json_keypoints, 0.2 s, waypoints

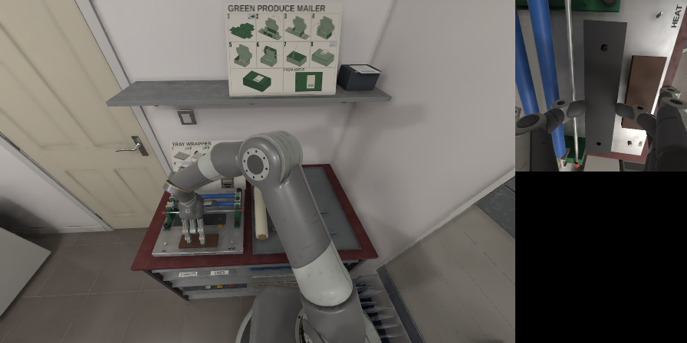R 416 475 98, 10 1 -100, -99 -14 -10, 45, tips 0 -36 158, 30 106 171, 0 32 160, -30 95 176. Base. Camera 22 165 816, 72 7 -69, 10 -99 0
{"arm": {"points": [404.1, 474.0, 217.5, 447.8, 479.5, 101.2, 384.1, 470.6, 94.8], "thumb": [0.0, -35.7, 158.5], "index": [30.3, 106.4, 171.4], "middle": [0.0, 32.3, 160.0], "ring": [-30.3, 94.6, 176.2]}, "base": [0.0, 0.0, 0.000]}

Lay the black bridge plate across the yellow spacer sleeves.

{"arm": {"points": [404.2, 474.0, 212.2, 440.6, 478.6, 95.2, 391.5, 471.8, 90.3], "thumb": [0.0, -29.7, 156.3], "index": [30.3, 108.4, 170.0], "middle": [0.0, 22.4, 156.1], "ring": [-30.3, 94.7, 176.1]}}
